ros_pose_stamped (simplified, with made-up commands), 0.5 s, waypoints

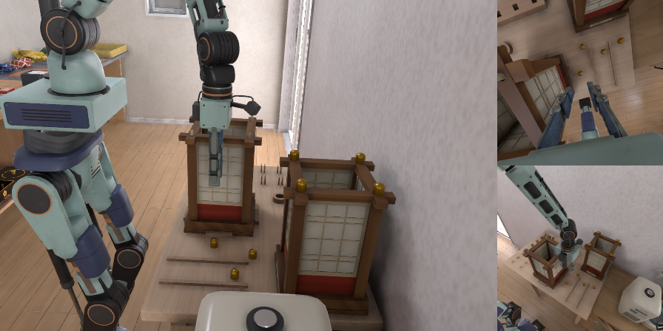R 400 -178 206, -1 0 -100, -3 -100 0, 36. Base. Camera 473 -1001 601, 0 91 -41, 100 2 4
pose: {position: {x: 0.4001, y: -0.1780, z: 0.2056}, orientation: {x: -1.000, y: 0.015, z: 0.003, w: 0.001}}
gripper: {position: 0.0362}
base: {forward: 0.0000, left: 0.0000, turn_left: 0.000}

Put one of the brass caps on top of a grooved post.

pose: {position: {x: 0.3991, y: -0.1785, z: 0.0273}, orientation: {x: -1.000, y: 0.015, z: -0.001, w: 0.002}}
base: {forward: -0.0001, left: -0.0001, turn_left: 0.000}
